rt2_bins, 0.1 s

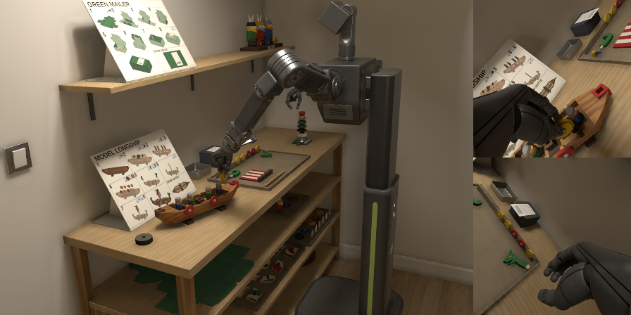R 402 -327 1095, 0 0 -100, 97 25 0, 18, tips 12 24 105, 20 54 105, 5 55 105, -8 34 55, -18 33 50. L 381 431 1001, 4 -1 -100, -94 33 -4, 1, tips 13 -33 105, 20 -47 105, 5 -47 106, -9 -36 47, -18 -35 43. Base. Camera -452 1833 1574, 46 -83 -30, -88 -47 -4

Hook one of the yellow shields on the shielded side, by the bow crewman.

0 128 128 128 128 128 128 197 128 128 128 128 128 128 128 128 128 128 128 128 128 128 128 128 128 120 128 128 126 255 128 128 128 128 128 128 128 128 128 128 128 128 128 128 128 128 128 128
